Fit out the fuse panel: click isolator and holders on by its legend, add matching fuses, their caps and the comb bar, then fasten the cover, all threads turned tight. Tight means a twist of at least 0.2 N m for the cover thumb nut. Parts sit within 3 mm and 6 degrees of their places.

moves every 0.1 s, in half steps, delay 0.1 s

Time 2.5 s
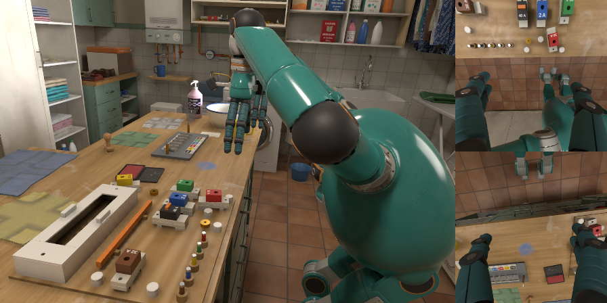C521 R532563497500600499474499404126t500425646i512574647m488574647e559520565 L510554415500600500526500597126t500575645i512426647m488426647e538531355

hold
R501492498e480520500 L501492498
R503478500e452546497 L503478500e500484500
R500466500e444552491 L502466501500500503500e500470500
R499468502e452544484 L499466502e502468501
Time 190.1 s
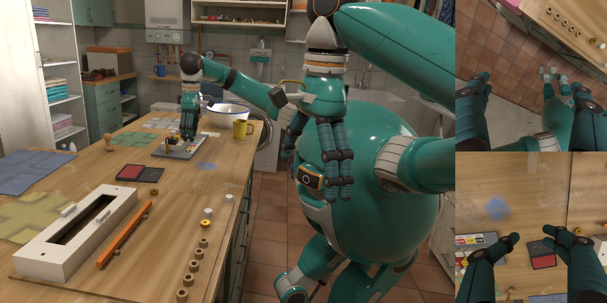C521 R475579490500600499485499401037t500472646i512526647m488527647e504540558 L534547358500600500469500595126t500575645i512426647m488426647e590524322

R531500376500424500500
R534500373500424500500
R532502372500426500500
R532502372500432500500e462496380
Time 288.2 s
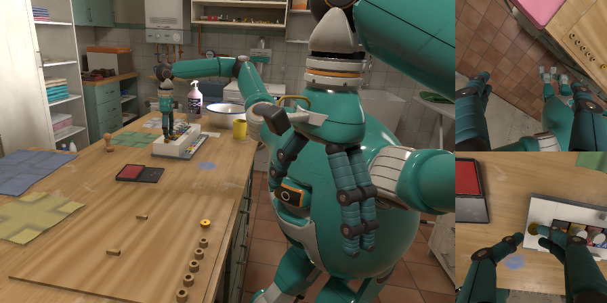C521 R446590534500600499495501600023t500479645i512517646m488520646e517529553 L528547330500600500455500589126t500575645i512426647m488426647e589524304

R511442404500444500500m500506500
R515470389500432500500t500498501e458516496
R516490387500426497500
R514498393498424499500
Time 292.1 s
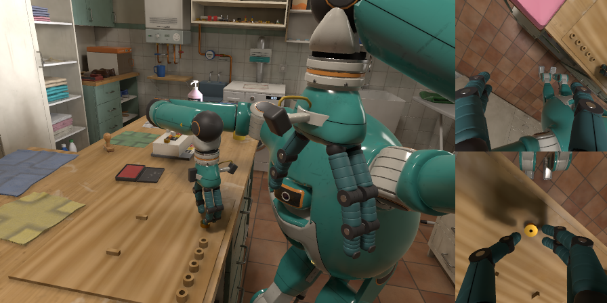C521 R491608417500600500549500413032t500476646i512524647m488525647e452558479 L528547330500600500455500589126t500575645i512426647m488426647e589524304

R500520500t500505500i500494500m500494500
R500514500t500505500i500494500m500494500
Rt500505500i500494500m500494500
Rt500501500i500499500m500497500
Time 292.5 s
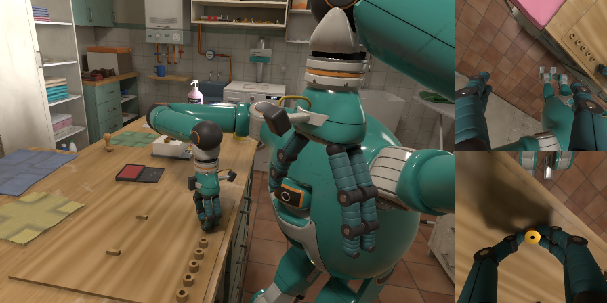C521 R491613418500600500549500413020t500481646i512518647m488518647e451561480 L528547330500600500455500589126t500575645i512426647m488426647e589524304

Rt500506497i500495498m500495498
Rt500512495i500491496m500491496
Rt500516493i500488495m500488495
hold
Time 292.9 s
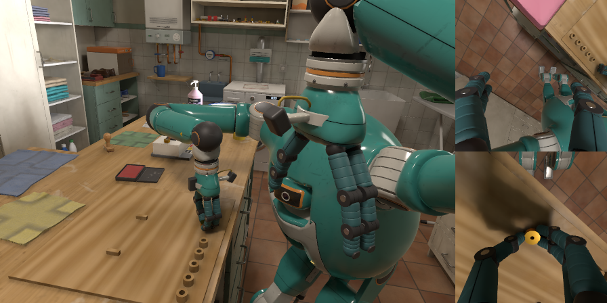C521 R491613418500600500549500413017t500482645i512516647m488516647e451562479 L528547330500600500455500589126t500575645i512426647m488426647e589524304

R500494500
R500468500
R500434500
R499402502e504436501
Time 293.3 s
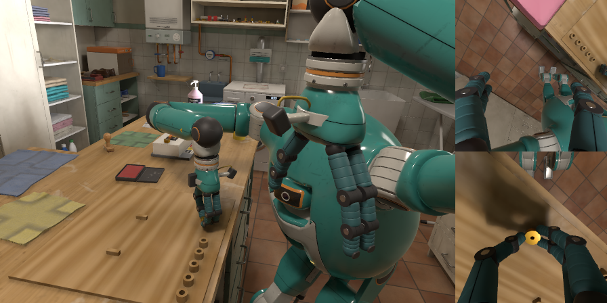C521 R491609418500600500549500413016t500483645i512516646m488516646e451560479 L528547330500600500455500589126t500575645i512426647m488426647e589524304

R493384510e508424509
R476388529500498500500e512426541
R458406554e518432577
R439438577500496500500e524458609
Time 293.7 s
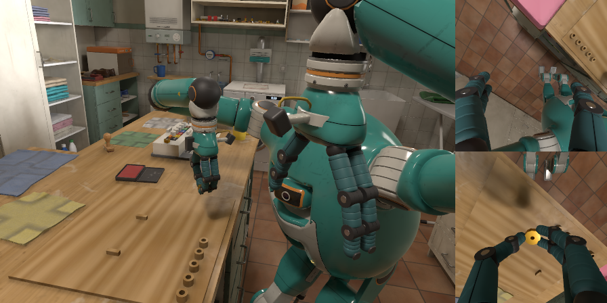C521 R488586422500600500550500413016t500483645i512516646m488516646e453546483 L528547330500600500455500589126t500575645i512426647m488426647e589524304

R427470593e528492625
R421490601501496498500e536508626
R420494602
R427504606503496500500
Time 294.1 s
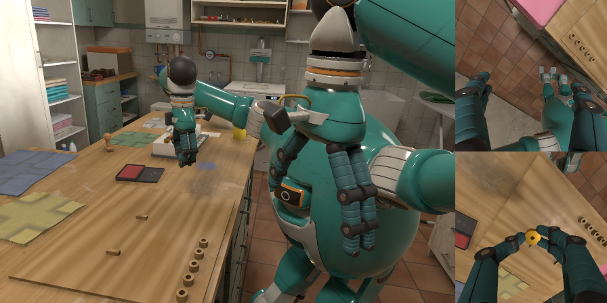C521 R472579441500600499552499415016t500483645i512516646m488516646e459541509 L528547330499600500455499589126t500575645i512426647m488426647e589523304

R437502610502496501500
R446500617502496501500
R456500621502496501500
R466500624502496501500
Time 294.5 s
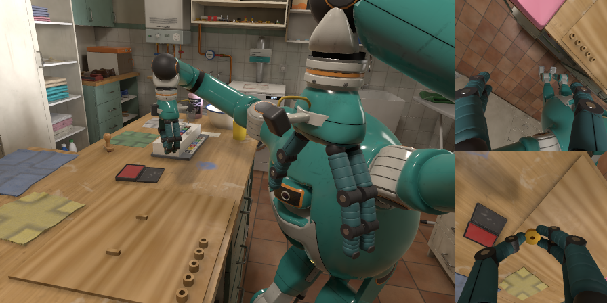C521 R459580465500600500554500416016t500483645i512516646m488516646e474540533 L528547330500600500455499589126t500575645i512426647m488426647e589524304

R473500624502496501500
R482498626502494501500
R489498626500494500500e606470541
R495500628500496500500e599480531
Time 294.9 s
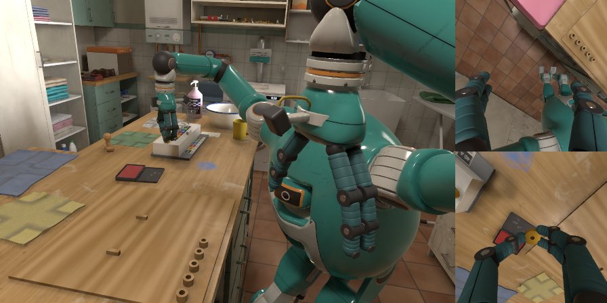C521 R454580492500600500557500418016t500483645i512516646m488516646e497532548 L528547330500600500455499589126t500575645i512426647m488426647e589523304

R498500628502496501500e591484522
R502500628502494501500e581488515
R505500628e571494512
R508500628500496500500
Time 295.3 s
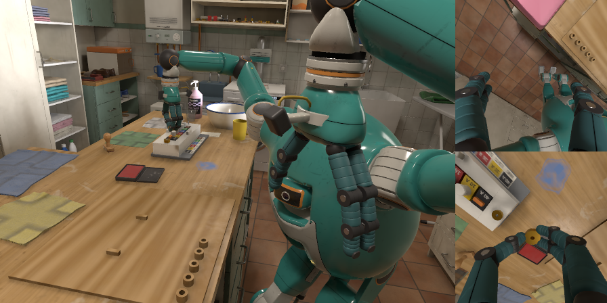C521 R454580520500600500560500420016t500483645i512516646m488516646e517529553 L528547330500600500455499589126t500575645i512426647m488426647e589524304

R508498628503494500500
R508500628
R509500626502496501500
R509500626500496500500
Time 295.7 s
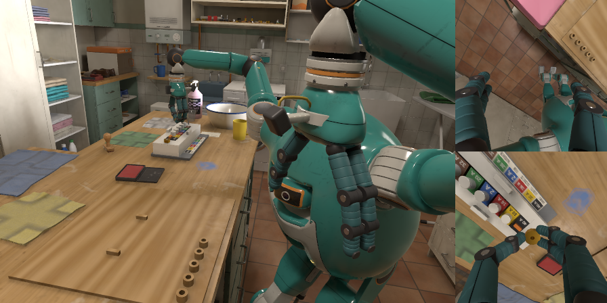C521 R455580547500600500562500422016t500483645i512516646m488516646e528528555 L528547330500600500455500589126t500575645i512426647m488426647e589524304

R508500628
R508500628503496500500
R508500628
R508502625502496501500
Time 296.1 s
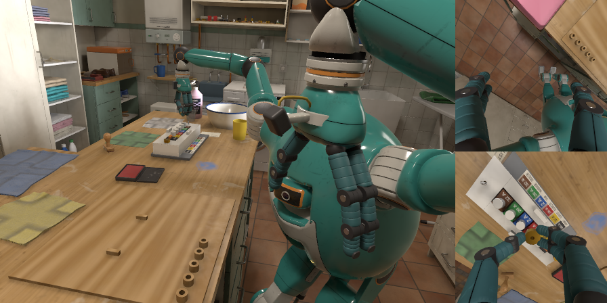C521 R457580575500600500564500423016t500483645i512516646m488516646e528530555 L528547330500600500455500589126t500575645i512426647m488426647e589524304

R506506621
R503516607
R503526587
R501534556503498500500
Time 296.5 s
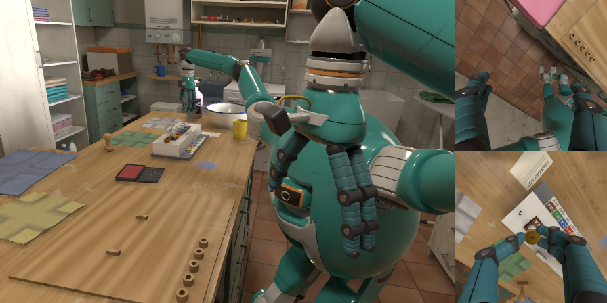C521 R459582600500600499565500424016t500483645i512516646m488516646e519533556 L528547330500600500455500589126t500575645i512426647m488426647e589524304

R497536530e480524503
R496524512e492520504
R498512503
hold
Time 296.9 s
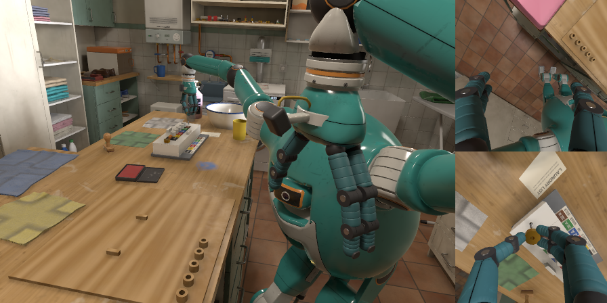C521 R459588606500600500566500425016t500483645i512516646m488516646e514538556 L528547330500600500455500589126t500575645i512426647m488426647e589524304

hold
hold
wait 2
R499510502
R499520504
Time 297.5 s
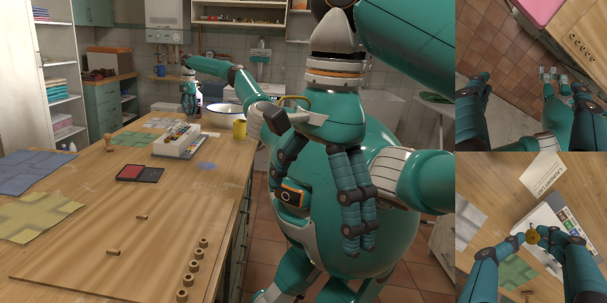C521 R459589606500600501566501425016t500483645i512516646m488516646e514538556 L528547330500600500455500589126t500575645i512426647m488426647e589524304

R498524503
R500522500
R500516500
hold
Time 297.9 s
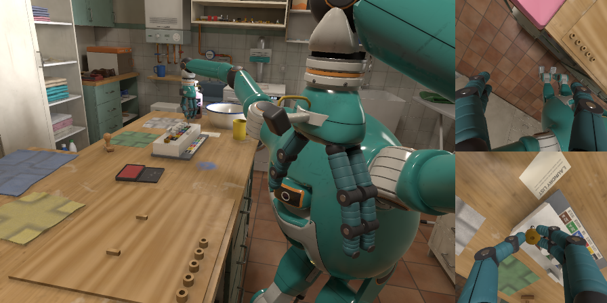C521 R459593606500600500566500425016t500483645i512516646m488516646e514539556 L528547330500600500455500589126t500575645i512426647m488426647e589524304

R500502500
hold
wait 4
R501502498498500499500
R501506498
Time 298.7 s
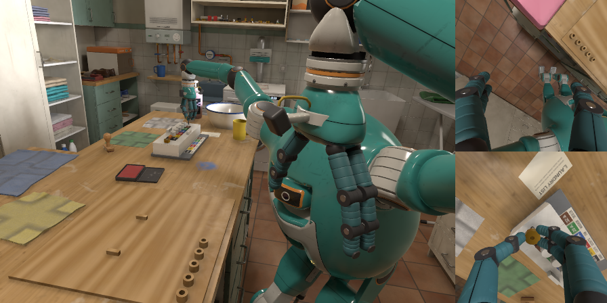C521 R459594606500600500566501425016t500483645i512516646m488516646e514540557 L528547330500600500455500589126t500575645i512426647m488426647e589524304

R501510498
R500512500
R500510500
R500512500
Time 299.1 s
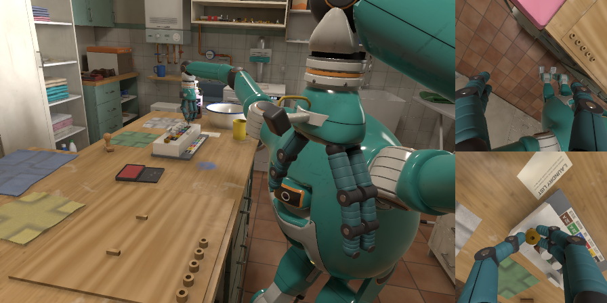C521 R459596606500600500566500425016t500483645i512516646m488516646e514540557 L528547330500600500455500589126t500575645i512426647m488426647e589524304

R500512500
R500510500
R500508500
hold
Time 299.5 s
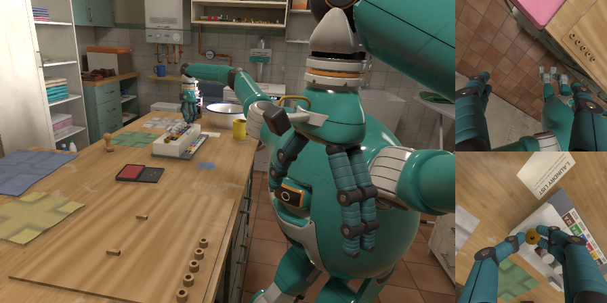C521 R459599606500600500566500425016t500483645i512516646m488516646e514541557 L528547330500600500455500589126t500575645i512426647m488426647e589524304

hold
R500500500
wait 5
R501500498502550501500t500512496i500490497m500490497
R501500498502598501500t500511496i500491497m500491497
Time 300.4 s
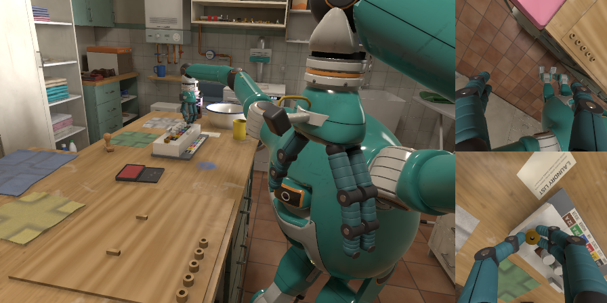C521 R459599606500600500563500422015t500483645i512516646m488516646e514541557 L528547330500600500455500589126t500575645i512426647m488426647e589524304

R501500498502618501500i500492497m500492497
R503502500500620500500t500511496
R503502500500620500500i500493498
R501502498500620500500t500510497m500493498
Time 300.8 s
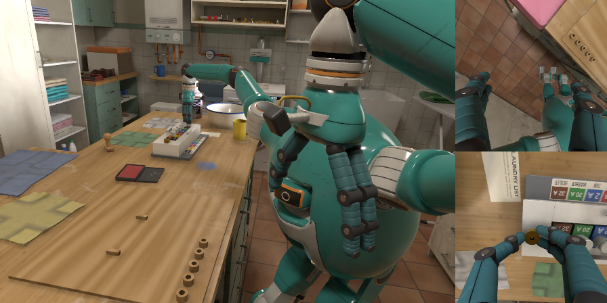C521 R459599606500600500481500402016t500483645i512515646m488516646e515539557 L528547330500600500455500589126t500575645i512426647m488426647e589524304

R501502498500620500500
R501502498500620500500
R501502498500620500500
R501502498500620500500
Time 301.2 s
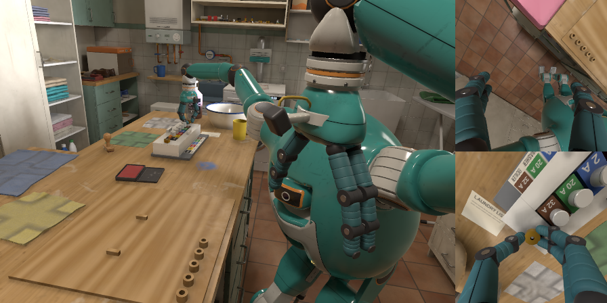C521 R460599606500600500412500452016t500483645i512516646m488516646e515537556 L528547330500600500455500589126t500575645i512426647m488426647e589524304

R501502498500620500500
R501504498500622500500
R501504498501622498500
R501504498501620498500
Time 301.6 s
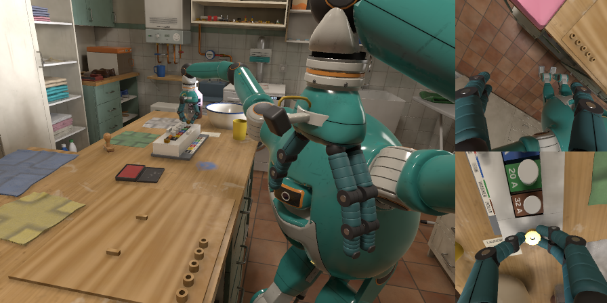C521 R460599605500600500408500538016t500483645i512516646m488516647e514535555 L528547330500600500455500589126t500575645i512426647m488426647e589524304

R501504498500620500500
R501504498500620500500
R500504500500620500500
R500504500498620499500
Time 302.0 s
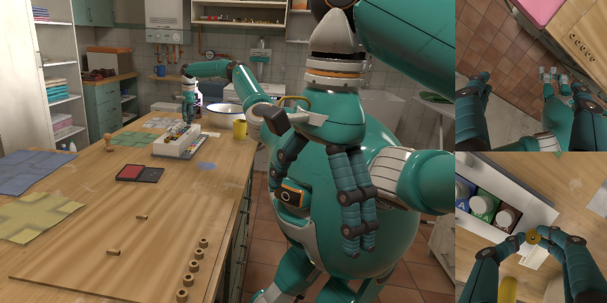C521 R459599605500600500471500596016t500484645i512517647m488517647e513533554 L528547330500600500455500589126t500575645i512426647m488426647e589524304

R500504500498620499500
R503504500501620498500
R503504500501620498500
R503506500498620499500
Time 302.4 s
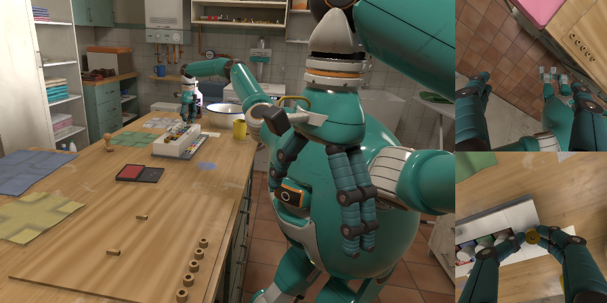C521 R459598605500600500555500583016t500484645i512517647m488516647e511532553 L528547330500600500455500589126t500575645i512426647m488426647e589524304

R503506500498620499500
R503506500500620497500
R503506500500620497500
R501506498500612500500
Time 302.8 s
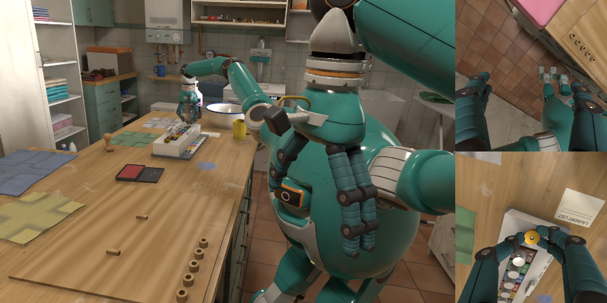C521 R459598606500600500600500510016t500483646i512516646m488515646e509530552 L528547330500600500455500589126t500575645i512426647m488426647e589524304

R501506498500572500500
hold
R501506498498504499500
hold
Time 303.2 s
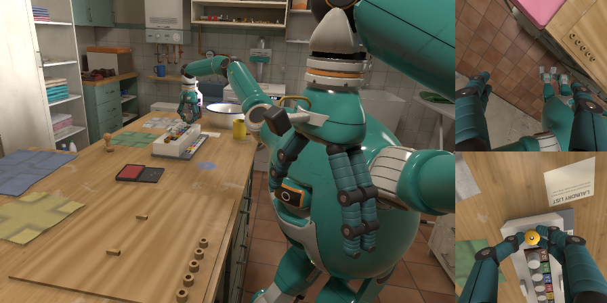C521 R459598606499600500594501467016t500482646i512515646m488515646e508529551 L528547330500600500455500589126t500575645i512426647m488426647e589524304

R500500500500500500500
hold
hold
hold
R500500500
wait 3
Ri500494498m500494498
R501502498500494500500t500505498i500497499m500497499
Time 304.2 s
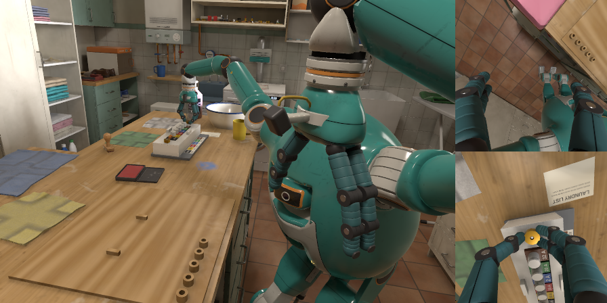C521 R459598606499600500594501467016t500482646i512516646m488516647e508529551 L528547330500600500455500589126t500575645i512426647m488426647e589524304

R501504496498482499500t500499500i500501500m500501500
R501498496498444499500t500498500i500502500m500502500
R500492497500406500500t500498500i500503500m500504500
R501488498500388500500t500497500i500504500m500504500
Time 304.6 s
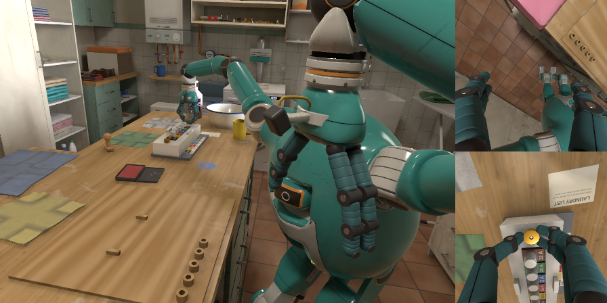C521 R459598606500600499599500485019t500480646i512517647m488516646e508530551 L528547330500600500455500589126t500575645i512426647m488426647e589524304

R501488498500386500500
R501492498500384500500m500502500
R500496500500384500500
R501500498500384500500m500501500
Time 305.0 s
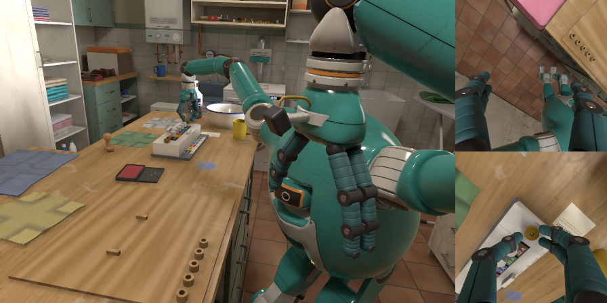C521 R459596605500600500577500564026t500478646i512521647m488520647e510530552 L528547330500600500455500589126t500575645i512426647m488426647e589524304

R503500500499386502500
R502500501499386502500
R502498501500386500500
R502500501500384500500
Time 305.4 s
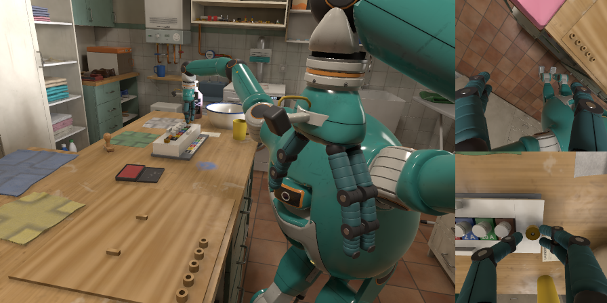C521 R459596605500600500503500600026t500477646i512521647m488521647e512532553 L528547330500600500455500589126t500575645i512426647m488426647e589524304

R502500501500384500500
R502500501500384500500
R500498500500384500500
R500498503498386499500
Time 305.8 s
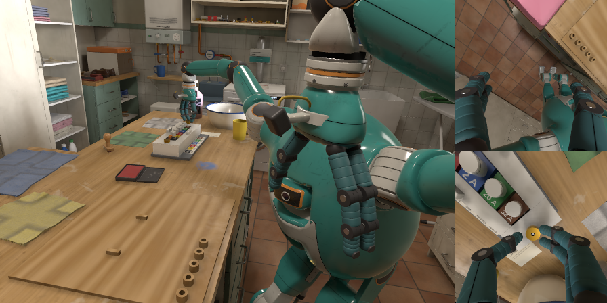C521 R460596605500600500427500568026t500477646i512521647m488521647e514534555 L528547330500600500455500589126t500575645i512426647m488426647e589524304

R500500503500386500500
R499502502500384500500
R500500503500384500500
R499502502500384500500
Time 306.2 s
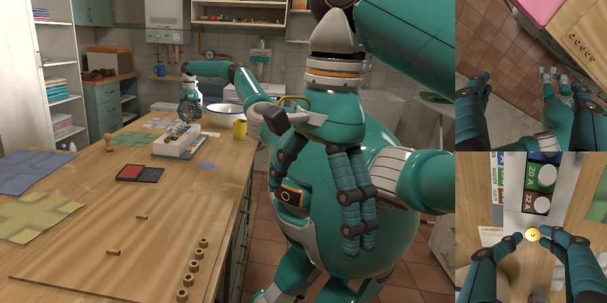C521 R460596606500600500401500490026t500477646i512521647m488521647e515536555 L528547330500600500455500589126t500575645i512426647m488426647e589524304

R499504502500386500500
R499506502500386500500
R499510502500384500500
R498510499500384500500
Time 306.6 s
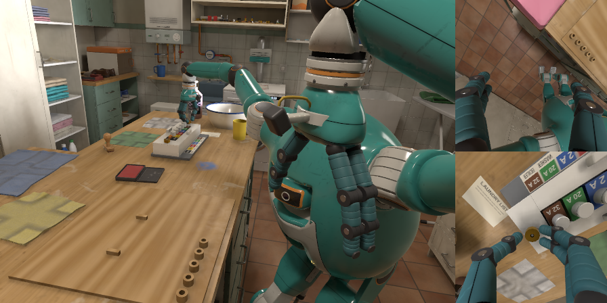C521 R459597606500600500442500419026t500477646i512521647m488521647e515538556 L528547330500600500455500589126t500575645i512426647m488426647e589524304

R498510499500386500500
R498506499500386500500
R498504499500392500500
R498500499500430500500
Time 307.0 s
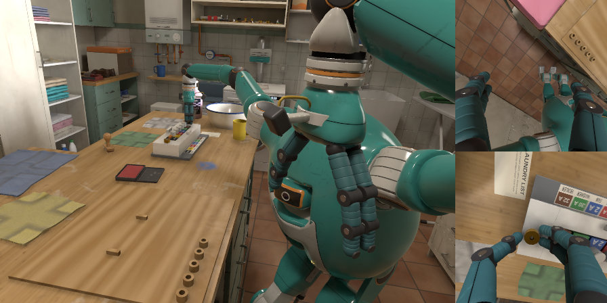C521 R459599606499600500523500403026t500477646i512521647m488520646e515540557 L528547330500600500455500589126t500575645i512426647m488426647e589524304

R500500500
hold
hold
R499500502501502498500t500505499i500496500m500496500
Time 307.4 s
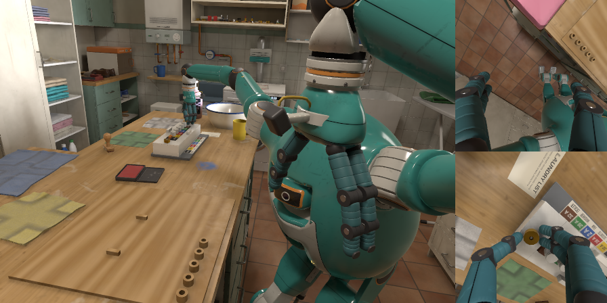C521 R459599606499600500551500414026t500477646i512521647m488521646e515541557 L528547330500600500455500589126t500575645i512426647m488426647e589524304

R499500502501506498500t500506499i500495500
R500500500500510500500t500506500i500495500m500495500
R500500500500514500500t500499500i500495500m500495500
R500500500500524500500t500499500i500500499m500495500
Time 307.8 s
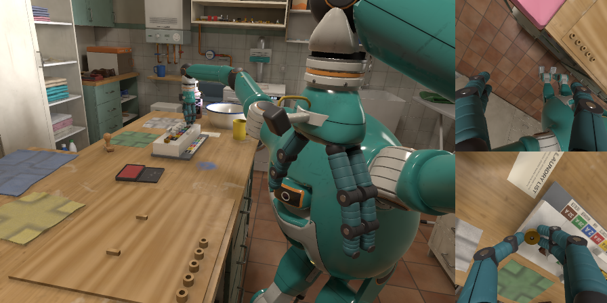C521 R459599606500600500548500412019t500481646i512517647m488517647e515541557 L528547330500600500455500589126t500575645i512426647m488426647e589524304

R500500500500540500500t500504498i500498499m500498499
R500500500500570500500t500509497i500496498m500497498
R502500501500596500500t500511496i500494498m500495497
R503500500500608500500t500508498
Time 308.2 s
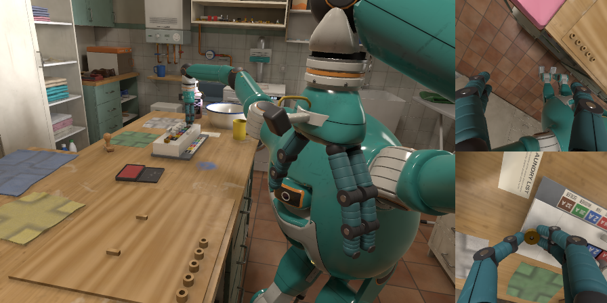C521 R459599606500600500518500402018t500481645i512517646m488516647e515540557 L528547330500600500455500589126t500575645i512426647m488426647e589524304

R501500498500610500500
R501500498500612500500t500508497
R501500498500612500500t500509497i500493498m500494498
R501500498500612500500t500510496m500493498
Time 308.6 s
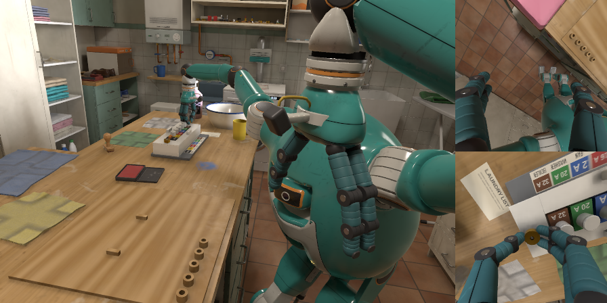C521 R459599606500600500441500419017t500482645i512516646m488516646e515539556 L528547330500600500455500589126t500575645i512426647m488426647e589524304

R501500498501612498500
R501500498501612498500
R501500498500610500500
R501500498502610501500
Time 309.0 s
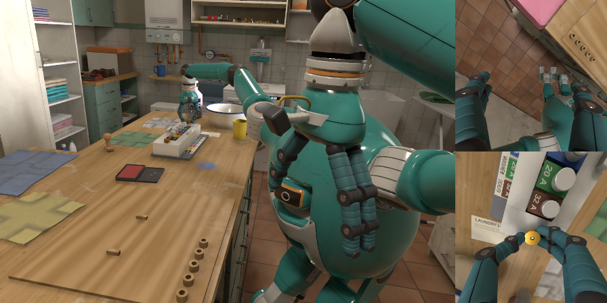C521 R460599606501600500401501488016t500483645i512516646m488516646e514537556 L528547330500600500455500589126t500575645i512426647m488426647e589524304

R501502498500612500500
R501502498500612500500
R500502497501612498500
R500502497501612498500
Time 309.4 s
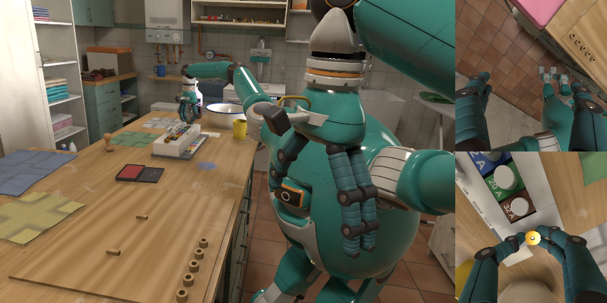C521 R459599605500600500423500564016t500483645i512517646m488516646e514535555 L528547330500600500455500589126t500575645i512426647m488426647e589524304

R500502500500612500500
R500502500500610500500
R500502500500610500500
R500502500500612500500
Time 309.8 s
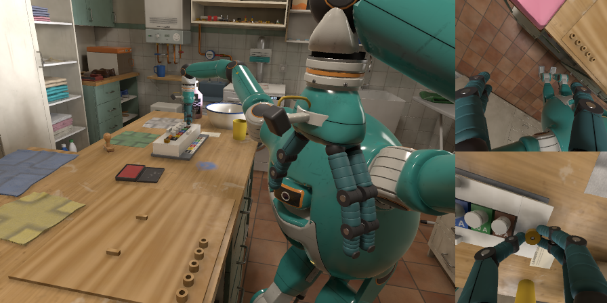C521 R459599605500600500495500600016t500483645i512517646m488516646e512533554 L528547330500600500455500589126t500575645i512426647m488426647e589524304

R500502500500612500500
R501502498498612499500
R501502498498612499500
R500504500501612498500
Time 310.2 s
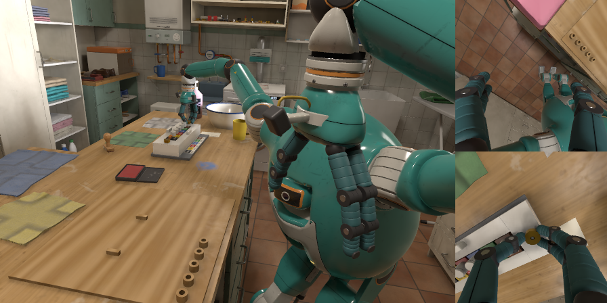C521 R459599605499600500570501571016t500483645i512517646m488516646e511532553 L528547330500600500455500589126t500575645i512426647m488426647e589524304

R501504498501610498500
R501504498500610500500
R501504498498604499500
R501504498498566499500
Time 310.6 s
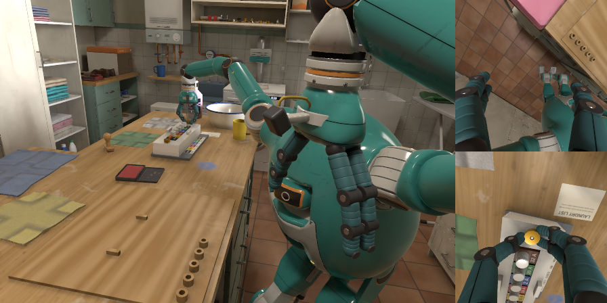C521 R459599606499600501600501498016t500483645i512516646m488515646e509530552 L528547330500600500455500589126t500575645i512426647m488426647e589524304

R501504498500524500500
R501504498500504500500
hold
R500500500500500500500
